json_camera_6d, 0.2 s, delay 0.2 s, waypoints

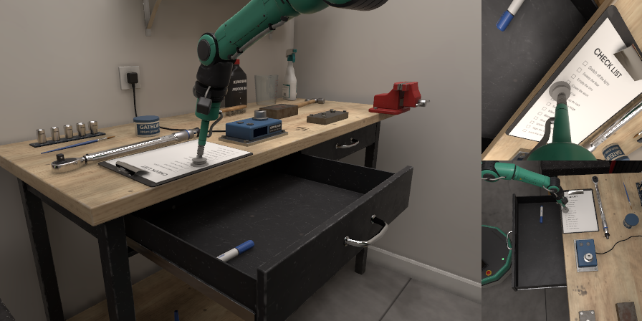R -102 13 848, -20 86 47, -98 -17 -11, 0. Camera 412, -1 -96 -29
{"arm": {"position": [-0.102, 0.013, 0.848], "rotation": [0.013, 0.482, -0.876, -0.980, -0.170, -0.108], "gripper": 0.000}}

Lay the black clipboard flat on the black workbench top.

{"arm": {"position": [-0.104, 0.014, 0.852], "rotation": [0.014, 0.473, -0.881, -0.982, -0.161, -0.102], "gripper": 0.040}}
